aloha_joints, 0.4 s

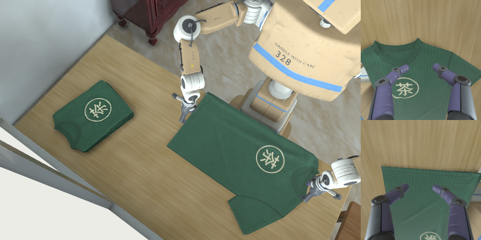R joints 96 35 -116 87 -67 5 -38, 432 -308 903, 2 0 -100, -100 0 -2, 51, tips 0 -34 146, 0 33 147. L joints 97 35 -117 85 -66 6 -40, 439 316 903, 2 0 -100, 100 -1 2, 51, tips 0 34 146, 0 -33 146. Torso joints 557. Base. Camera 906 -40 2117, -33 -22 -92, -56 83 1
[1.684, 0.613, -2.039, 1.477, -1.151, 0.103, -0.706, 0.40, 0.000, 0.034, 0.146, 0.000, -0.033, 0.146, 1.683, 0.613, -2.027, 1.525, -1.161, 0.081, -0.655, 0.40, 0.000, -0.034, 0.146, 0.000, 0.033, 0.147, 0.557, 0.000, 0.000, 0.000]

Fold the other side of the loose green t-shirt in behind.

[1.664, 0.469, -2.072, 1.170, -1.159, 0.242, -0.841, 0.40, 0.000, 0.034, 0.146, 0.000, -0.033, 0.147, 1.666, 0.483, -2.056, 1.244, -1.167, 0.201, -0.784, 0.41, 0.000, -0.034, 0.146, 0.000, 0.034, 0.147, 0.557, 0.000, 0.000, 0.000]
